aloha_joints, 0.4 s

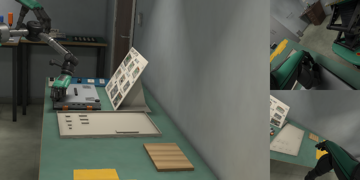R joints 7 136 41 107 121 -73 43, 438 -195 443, 0 0 -100, 100 0 0, 96, tips 15 -12 123, 21 106 124, 4 106 125, -13 107 122, -28 104 102. L joints 105 57 -112 99 128 -60 -79, 451 168 41, 0 1 -100, 26 97 0, 16, tips 17 -25 107, 18 -68 108, 7 -44 73, -10 -40 63, -22 -40 57. Torso joints 213. Base. Camera 907 -1664 658, -4 96 -27, 99 6 8
[1.827, 0.989, -1.951, 1.729, 2.238, -1.051, -1.374, 0.16, 0.017, -0.025, 0.107, 0.018, -0.068, 0.108, 0.007, -0.044, 0.073, -0.010, -0.040, 0.063, -0.022, -0.040, 0.057, 0.129, 2.375, 0.707, 1.876, 2.117, -1.278, 0.752, 1.00, 0.015, -0.012, 0.123, 0.021, 0.106, 0.124, 0.004, 0.106, 0.125, -0.013, 0.107, 0.122, -0.028, 0.104, 0.102, 0.213, 0.000, 0.000, 0.000]

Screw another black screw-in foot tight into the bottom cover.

[2.003, 1.183, -2.153, 2.058, 1.735, -0.610, -0.367, 0.16, 0.017, -0.025, 0.107, 0.018, -0.068, 0.108, 0.007, -0.044, 0.073, -0.010, -0.040, 0.066, -0.022, -0.040, 0.059, 0.131, 2.376, 0.708, 1.873, 2.118, -1.281, 0.750, 1.00, 0.015, -0.012, 0.123, 0.021, 0.106, 0.124, 0.004, 0.106, 0.125, -0.013, 0.107, 0.122, -0.028, 0.104, 0.102, 0.212, 0.000, 0.000, 0.000]
